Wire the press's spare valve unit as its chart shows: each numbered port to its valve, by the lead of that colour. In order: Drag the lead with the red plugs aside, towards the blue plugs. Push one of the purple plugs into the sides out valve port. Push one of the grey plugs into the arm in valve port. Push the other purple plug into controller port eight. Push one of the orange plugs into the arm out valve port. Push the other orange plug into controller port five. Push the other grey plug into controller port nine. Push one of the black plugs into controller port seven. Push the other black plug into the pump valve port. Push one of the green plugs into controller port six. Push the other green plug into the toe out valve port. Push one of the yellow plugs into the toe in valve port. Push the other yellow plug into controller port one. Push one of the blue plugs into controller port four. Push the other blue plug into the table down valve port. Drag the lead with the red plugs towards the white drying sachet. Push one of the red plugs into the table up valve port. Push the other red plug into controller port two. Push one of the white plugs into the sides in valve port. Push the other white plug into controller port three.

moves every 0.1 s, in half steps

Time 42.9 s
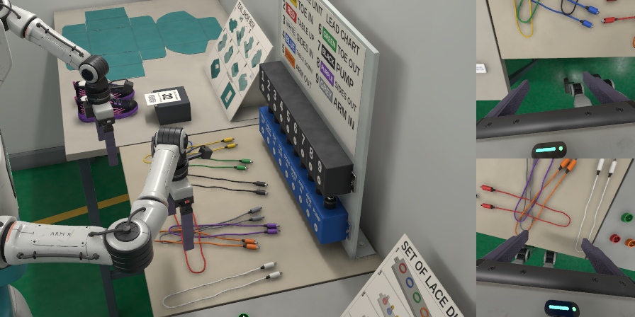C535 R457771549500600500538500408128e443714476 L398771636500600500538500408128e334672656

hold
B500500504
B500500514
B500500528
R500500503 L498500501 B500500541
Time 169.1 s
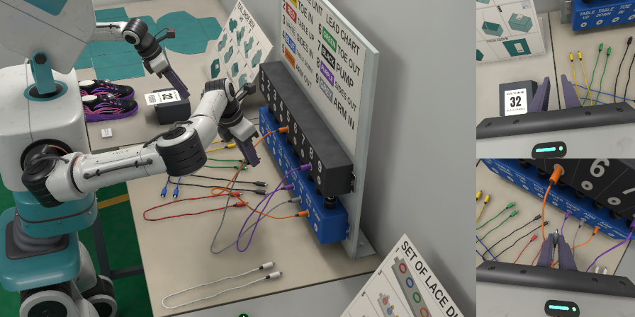C535 R504758603531593522558500419012e467687515 L451760699548586513527500404027e350716717

R502438489500502500500
R513436458500510500500
R530452424500518500500
R544472399500524500500e482492436
R550488387498528501500e479498433
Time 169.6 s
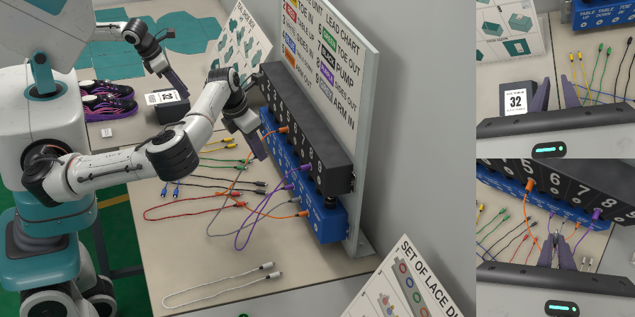C535 R509745591533592519550500413012e463683504 L451760699549586513527499404027e350716717

R550494384498528501500e480508437
R553496392498526501500e480510447
R563502417500522500500
R567510449499516498500
R564514482
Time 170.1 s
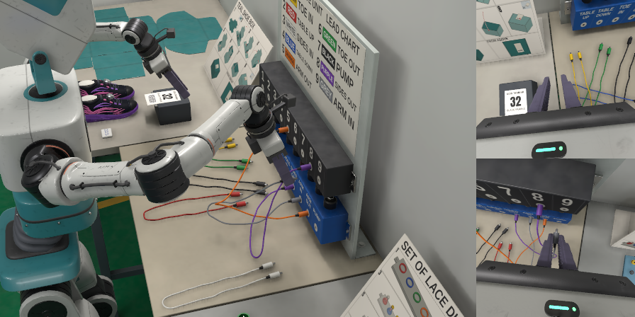C535 R526745563535593511527501404012e460686494 L451760699549586513527500404027e350716717

R552514503499502498500
R529508508
hold
hold
R500500500
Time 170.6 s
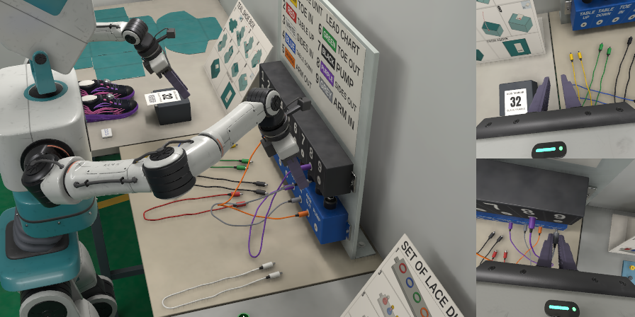C535 R533747563536593510526500404012e463687498 L451760699549586513527500404027e350716717

hold
hold
R510498503500500503500
R519498505
R522500506
R519500505
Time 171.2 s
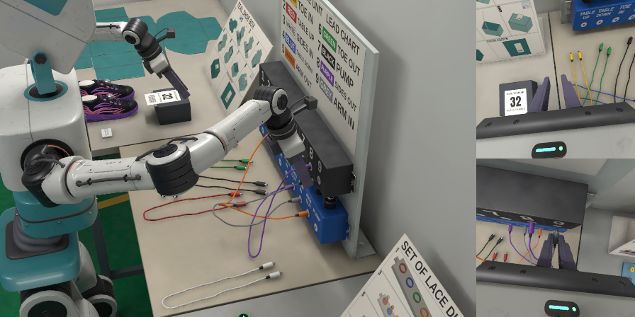C535 R537747564535593510527500404012e464688501 L452760699548586513527500404027e350716717

R519500505
R522500506499500496500
R525500506501500494500
R528500507502500493500
R528500507
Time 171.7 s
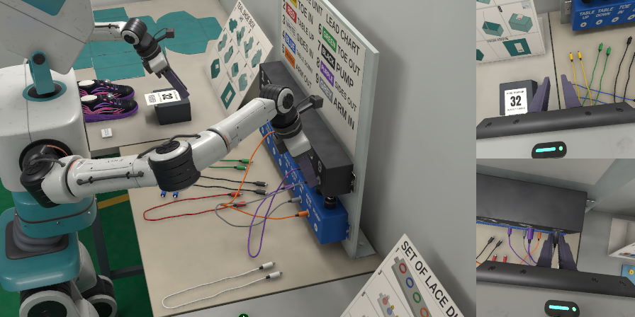C535 R540747565535593509526500404012e465689505 L451760699549586513527500404027e350716717

hold
hold
hold
R508500501502500496500
R497500500502500499500
R494500499500500500500
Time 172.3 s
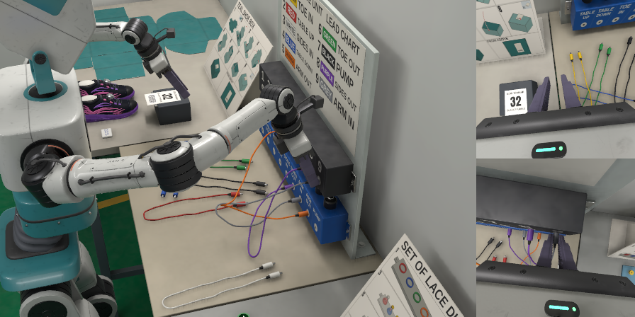C535 R540747565535593509526500404012e465688504 L451760699549586513527500404027e350716717

hold
hold
R496500501500500503514
hold
hold
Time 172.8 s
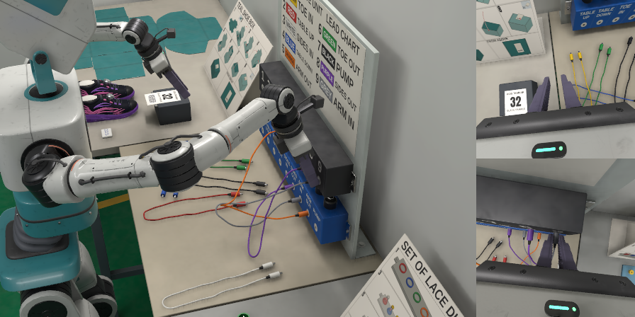C535 R540747565535593509526500403012e465688504 L452760699548586513527500404027e350716717

hold
R496500498
hold
hold
hold
R475480494 L522498473502504499500
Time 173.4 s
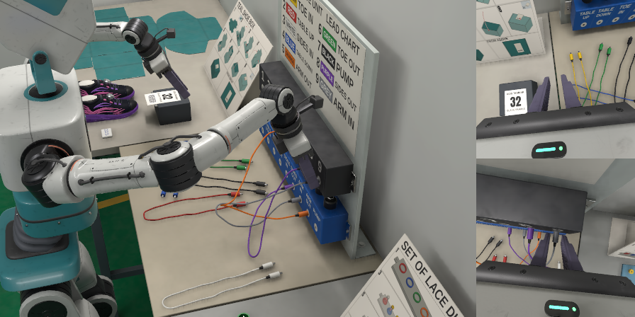C535 R539747565534593509526500403026e465688504 L451760699548586513527500404027e350716717

R448462487 L545496443500510497500
R423460475502500499500e466472438 L561496418501514494500
R405472461 L571496406501516494500
R410502438502500496500 L577494399501516494500
R426532416502500493500 L578494398501516494500
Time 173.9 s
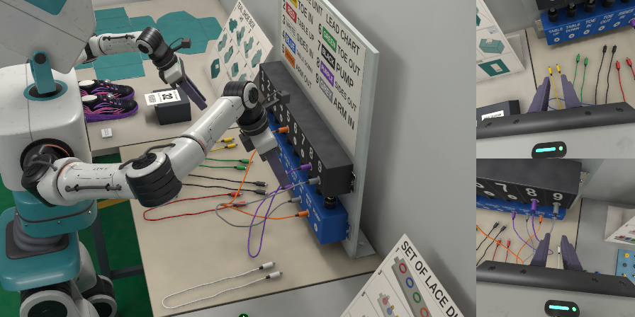C535 R519740556537592510526500403026e455685485 L469759677553584507514499401027e376728714

R441552402501500492500 L578494398502516493500
R448560399501498492500 L577494399501518492500e596510455
R451562399503498490500 L577494399500518493500
R455558404503500490500 L578494401500518493500
R463548422502500493500 L577500399500518493500
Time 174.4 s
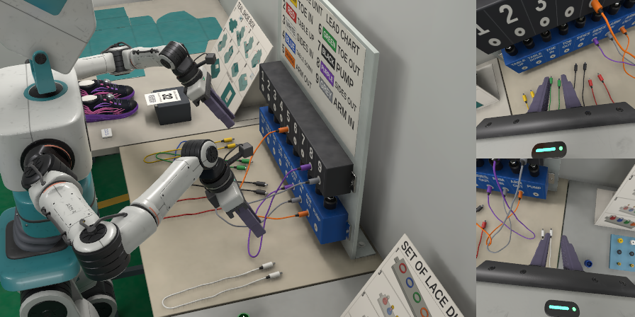C535 R505755528546588513527500404026e432703457 L491758649558581499498500400027e404732701

R473534445502500496500 L573514404500518493500
R485518471 L557550426498520491500
L538586451498520491500
L517608477497518492500
L505608494497514492500
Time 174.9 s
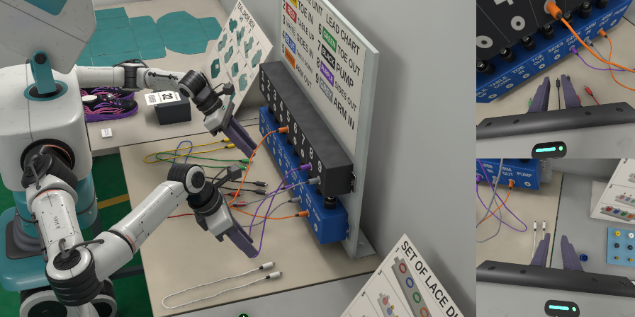C535 R501760521548587514527500404026e423710453 L504774631562578488480500402027e411741690

R500500500 L498592501499508496500e467536510
L498568501499504498500
L500536503
L500512503
L498502501
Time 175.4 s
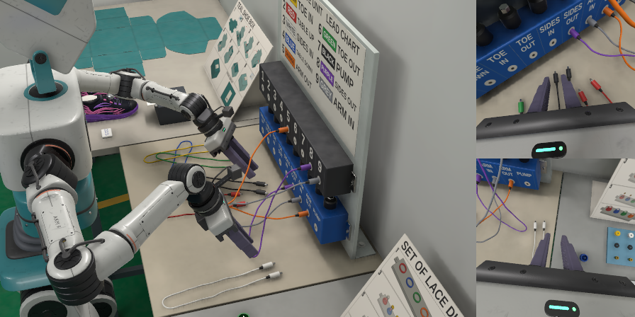C535 R501760521548587514527500404026e423709453 L504789631563576484476500403027e406747691

hold
L502502499
L510518497
L518534497
L519540495
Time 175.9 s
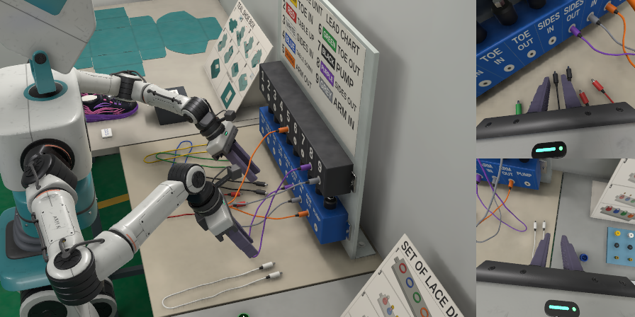C535 R501760521548587514527500404026e423709453 L506793631563576484476500403027e407748689

L518534497
L510522497
L504508499500500500473
hold
hold
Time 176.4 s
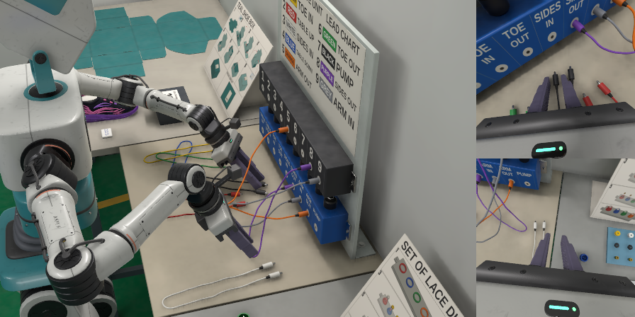C535 R501760521548587514527500404026e423709453 L509798630563576484476500403027e408750687

hold
L500500500
hold
hold
hold
L486472495
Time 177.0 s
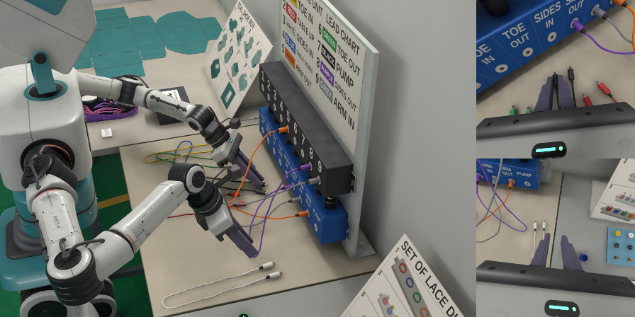C535 R501760521548587514527500404026e423709453 L509798630562577484476499403013e408750687

L471444492
L460424493
L454412495499500498500
L444400500499502496500e488464534
L438394504498504494500e485456539
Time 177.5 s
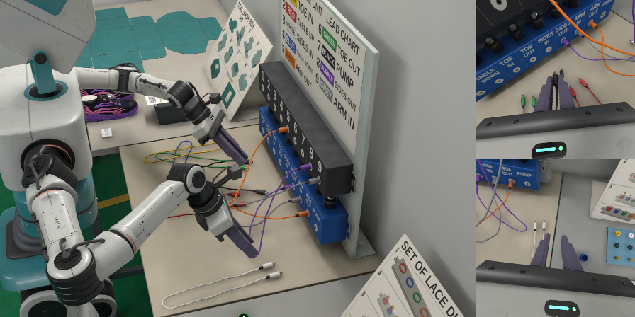C535 R501760521548587514527500404026e423709453 L496773629565574483475500403013e405744694

L438390507498504494500
L438386507498502494500
L439384506498502491500
L444384505497504490500
L450380503496504488500
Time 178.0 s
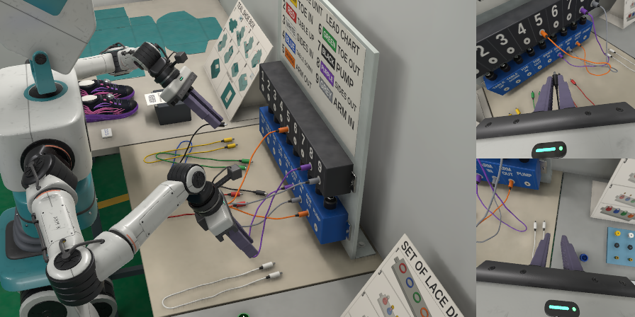C535 R501760521548587514527500404026e423710453 L481745630570568480473500404013e401732703

L457376503495502484500
L464374502494502482500e497444512
L468370501493502480500e497444512
L474368499493502478500
L480366500493502475500
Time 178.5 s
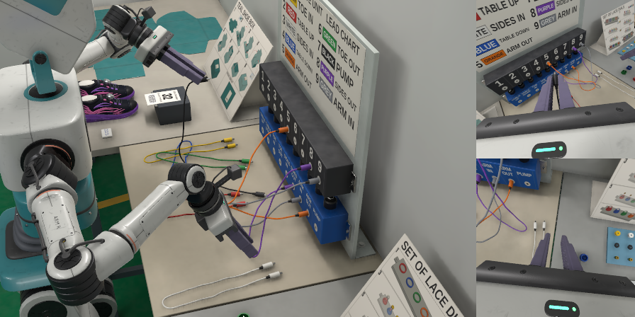C535 R501760521548587514527500404026e423710453 L470706630582551475471500404013e400718706

L483368501492502476500
L484372499491502479500
L489384498495500484500
L494398499497500490500
L497414500
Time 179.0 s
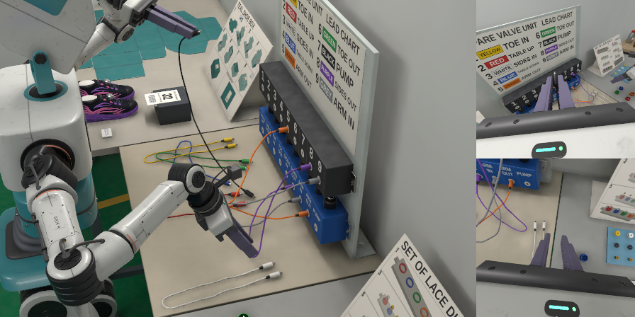C535 R501760521548587514527500404026e423710453 L467677630588538472470500405013e404703703

L498428501
L500452500
L500472500
L501480502
L501482502
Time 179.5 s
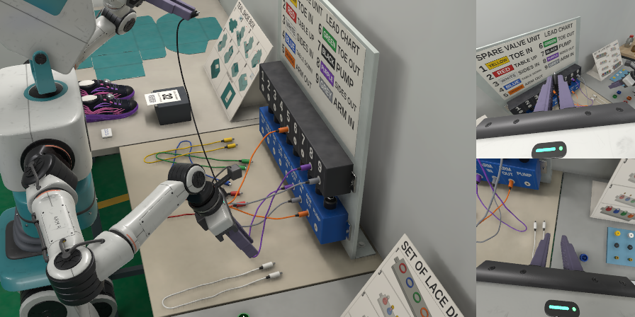C535 R501760521548587514527500404026e423710453 L467664631588537472470500405013e406694700

L500482500
L499480498
L500480500
L500482500
hold
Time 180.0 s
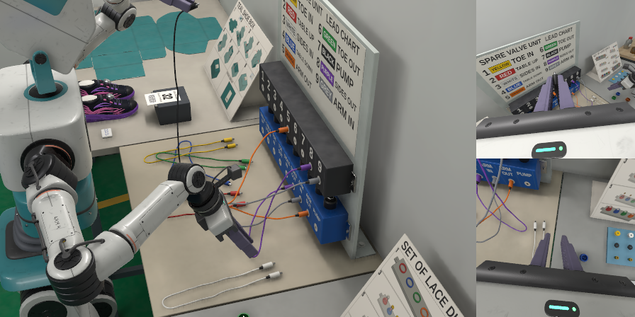C535 R501760521548587514527500404026e423710453 L466658630588537472470500405013e407691698

L500498500
hold
hold
hold
hold
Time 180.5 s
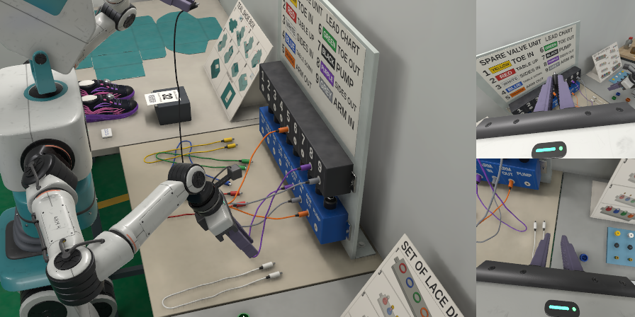C535 R501760521548587514527500404026e423710453 L466658630589537472470500405013e407690698

hold
hold
hold
hold
hold
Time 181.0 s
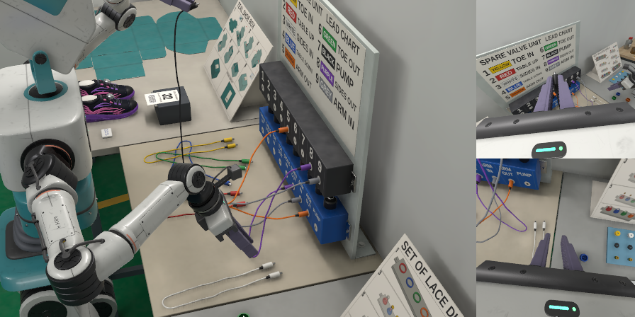C535 R501760521548587514527500404026e423710453 L466658630589537472470500405013e407690698

L524508482498498501500
L548518461500496503500
L563524444498496504500
L567524439498496504500
L568526441498494504500
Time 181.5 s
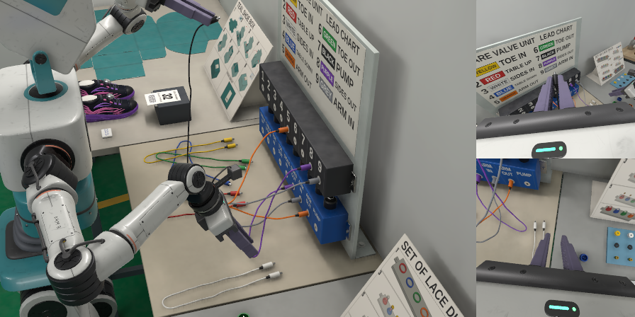C535 R501760521548587514527500404026e423710453 L481664618588541475474498404013e415690690

L568526441498494504500
L570532440496494505500
L567544439496492508500
L557564439496490511500
L546584442492486513500e531516449
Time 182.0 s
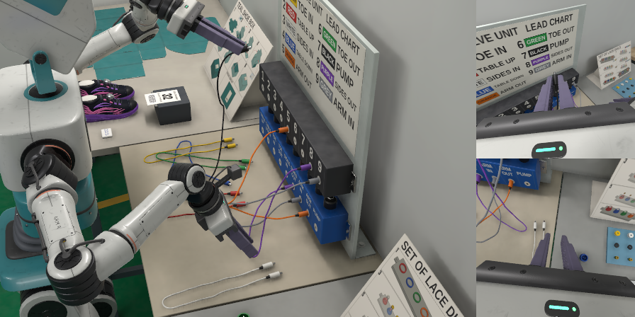C535 R501760521548587513527500404026e423710453 L499677602586547481483492402013e426690674

L534604449489482518500e527526457
L522618456487480520500
L519626463486478521500
L521628469484478522500
L527628477484480522500
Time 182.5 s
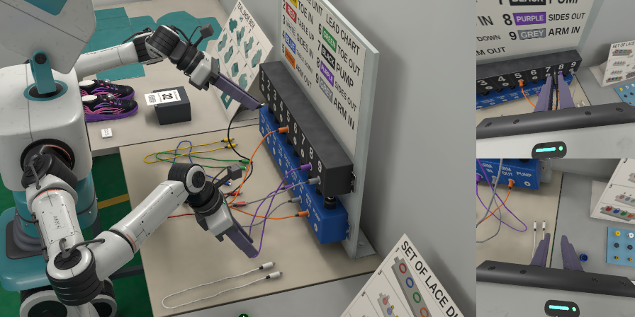C535 R501760521548587514527500404026e423709453 L506711591578562490506478403013e433702662

L532626486483482521500e512558476
L535622493483482518500e504558489
L540616500484484515500
L550592507487488512500
L557564512490492507500
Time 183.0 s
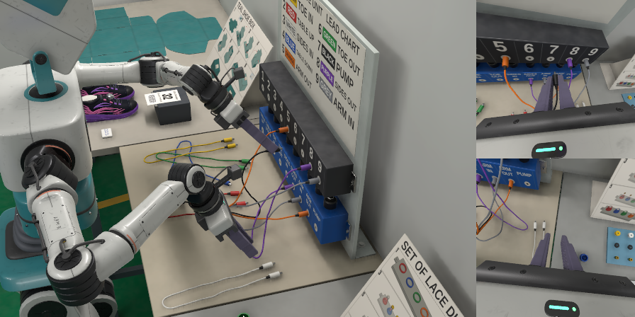C535 R501760521548587514527500404026e423710453 L518741591569572492524466409013e435717657

L555540513
L548520511
L528506507
hold
hold
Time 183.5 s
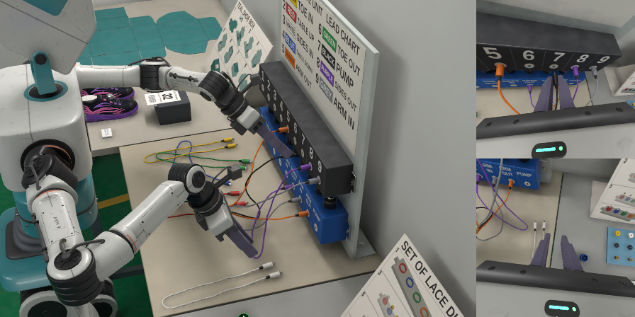C535 R501760521548587514527500404026e423710453 L526745593569572491525465409013e435720655

L501498502
L501500502
hold
hold
hold
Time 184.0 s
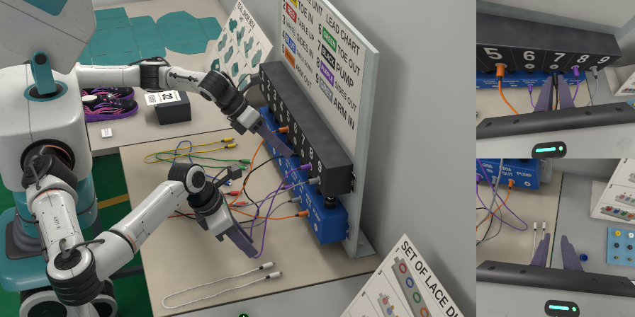C535 R501760521548587514527500404026e423710453 L526745593569572491525465409013e435720655

hold
hold
L508500501
L517500502500498497500
L520500503
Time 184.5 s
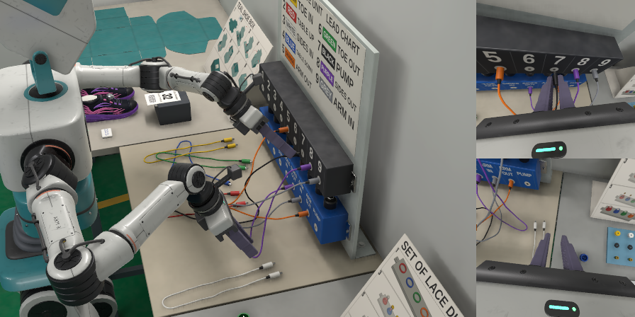C535 R501760521548587514527500404026e423710453 L528745593570571492525465410013e435720654

L519500505500500497500
L519500505500500497500
L522498506501498494500
L526498508
L529498508
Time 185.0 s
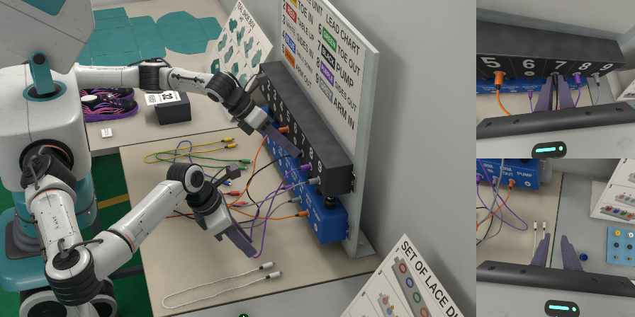C535 R501760521548587514527500404026e423710453 L532746594570571493525466409013e436719652

L529498508
L522498506
L522498506501498492500
hold
hold
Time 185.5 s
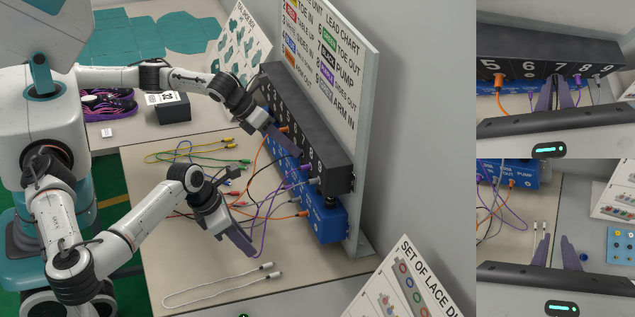C535 R501760521548587514527500404026e423710453 L532746594570571493525466409013e436719652

L510498503499500496500e500494507
L497498500499500498500
L494498499
L496498498500500500500
hold
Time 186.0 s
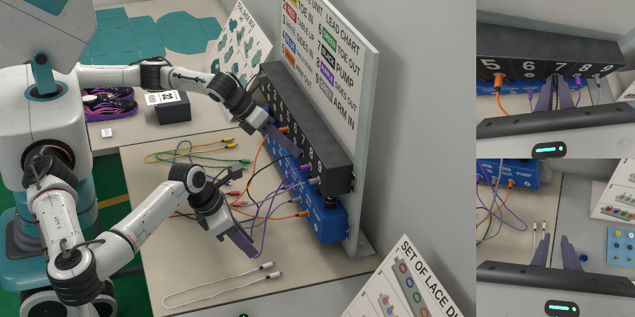C535 R501760521548587514527500404026e423710453 L532746594571570493525466409013e436719653

hold
L496498498500502500513
hold
L496498498498500501500
hold
